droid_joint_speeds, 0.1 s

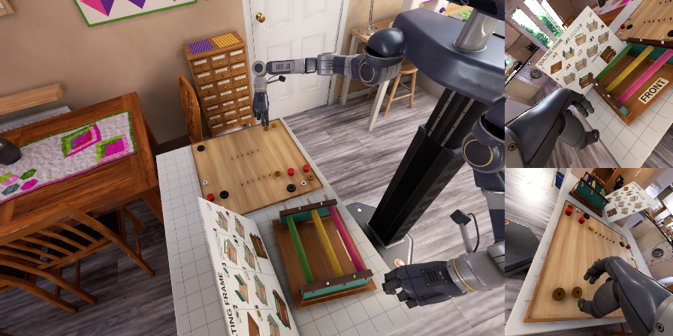R joints 83 69 -79 57 104 -91 -95, 403 -501 926, 0 0 -100, 39 92 0, 37, tips 15 21 124, 24 73 126, 7 73 125, -10 40 66, -21 39 60. L joints 84 45 -48 116 66 -103 -16, 383 360 1052, 0 0 -100, -94 34 0, 32, tips 15 -23 124, 23 -70 125, 6 -70 125, -10 -40 66, -22 -39 60. Torso joints 629. Base. Camera 710 421 1715, -14 -64 -76, -94 33 -10

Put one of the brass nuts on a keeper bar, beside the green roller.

[-0.02, -0.07, -0.01, -0.05, -0.05, 0.05, -0.06, 0.61, 0.000, 0.000, 0.000, 0.000, 0.000, 0.000, 0.000, 0.000, 0.000, 0.000, 0.000, 0.000, 0.000, 0.000, 0.000, 0.00, 0.00, 0.00, 0.00, 0.00, 0.00, 0.00, 0.67, 0.000, 0.000, 0.000, 0.000, 0.000, 0.000, 0.000, 0.000, 0.000, 0.000, 0.000, 0.000, 0.000, 0.000, 0.000, 0.000, 0.000, 0.000, 0.00]
